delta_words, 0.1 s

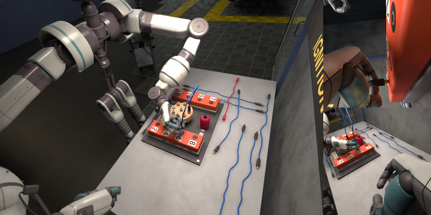R -280 560 186, -26 80 53, 96 18 20, 6, tips 24 39 133, 26 77 135, 8 54 93. L 26 689 515, 83 41 -39, 32 23 92, 0, tips 21 -45 131, 27 -72 135, 9 -56 79. Base. Camera 807, -10 70 70, 99 14 0

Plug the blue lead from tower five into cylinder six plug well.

R right 0 tipaway 0 close 1t500500500i500500500m500500500 L right 1 down 3 away 1 open 1t508473484i506527482m500500500 B500500500
